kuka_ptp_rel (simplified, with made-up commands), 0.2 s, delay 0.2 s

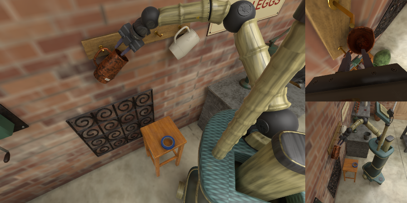R joints -34 49 73 80 117 -38 122, 231 672 1358, -2 74 -67, -15 -66 -73, 32. Torso joints 855. Camera -334 294 1706, 62 25 -75, 32 -94 -5

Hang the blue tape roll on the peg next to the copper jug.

PTP_REL {A1 2.75, A2 -5.36, A3 1.16, A4 7.57, A5 0.03, A6 3.04, A7 5.32}
